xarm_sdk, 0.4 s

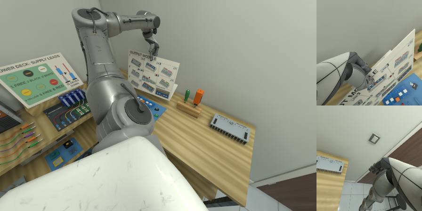R 560 -46 405, 0 0 -100, 100 0 0, 104, tips 9 -10 133, 25 112 135, 7 113 135, -11 113 131. L 414 802 355, -29 -13 -95, -86 -41 32, 0, tips 17 -42 133, 24 -58 135, 6 -55 135, -11 -51 129. Base. Head 63 45. Camera 92 76 661, 32 63 -71, 89 -46 0
right.set_servo_cartesian([560.3, -46.3, 405.3, -179.9, 0.1, 90.0])
right.set_gripper_position(850)
right.move_thumb(8.8, -9.9, 133.1)
right.move_index(24.9, 112.2, 134.9)
right.move_middle(6.5, 112.7, 135.3)
right.move_ring(-11.4, 113.1, 131.4)
left.set_servo_cartesian([413.7, 801.8, 355.3, 161.6, 0.1, -64.7])
left.set_gripper_position(0)
left.move_thumb(17.3, -42.5, 133.3)
left.move_index(24.3, -57.7, 135.4)
left.move_middle(6.1, -54.7, 134.9)
left.move_ring(-10.8, -51.1, 129.3)
base.move(0.0, 0.0, 0.0)
head.move(62.9, 44.6)

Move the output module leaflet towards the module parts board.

right.set_servo_cartesian([560.6, -46.3, 405.2, -179.9, 0.1, 90.0])
left.set_servo_cartesian([448.5, 817.0, 329.3, 162.0, 0.4, -63.8])
left.move_thumb(11.8, -68.4, 121.4)
left.move_index(20.9, -38.3, 125.8)
left.move_middle(6.1, -48.8, 131.9)
left.move_ring(-10.8, -49.9, 128.3)
